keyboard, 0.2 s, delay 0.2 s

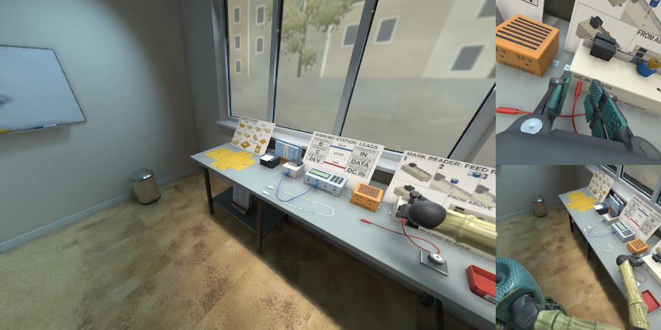R 681 524 521, 51 61 61, 77 -2 -64, 34. Base. Camera 621, 0 48 88, 100 0 0

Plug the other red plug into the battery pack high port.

> a7 r3 w4 k3 q8 j2
